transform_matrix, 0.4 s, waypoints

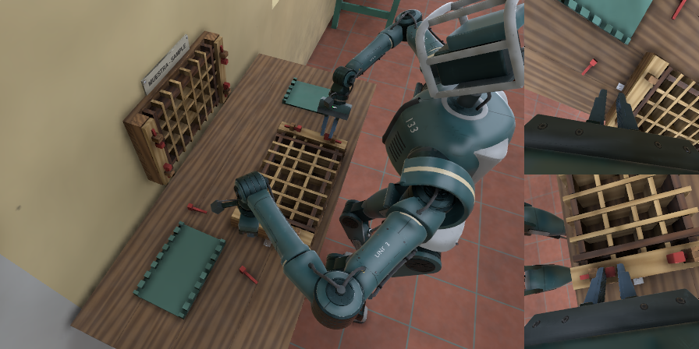R 340 -160 93, 0 47 -88, 100 0 1, 20. L 421 340 172, 0 0 -100, 26 -97 0, 18. Base. Camera 235 740 1039, 22 -54 -81, -92 -38 1
right matrix: -0.007 1.000 0.004 0.340 0.883 0.004 0.469 -0.160 0.469 0.007 -0.883 0.093; gripper: 0.020
left matrix: 0.966 0.258 0.000 0.421 0.258 -0.966 -0.002 0.340 -0.001 0.002 -1.000 0.172; gripper: 0.018
base: 0.000 0.000 0.000

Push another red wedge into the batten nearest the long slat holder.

right matrix: -0.005 1.000 0.001 0.338 0.884 0.004 0.468 -0.164 0.468 0.004 -0.884 0.099; gripper: 0.019
left matrix: 0.966 0.258 0.000 0.420 0.258 -0.966 -0.002 0.340 -0.001 0.002 -1.000 0.172
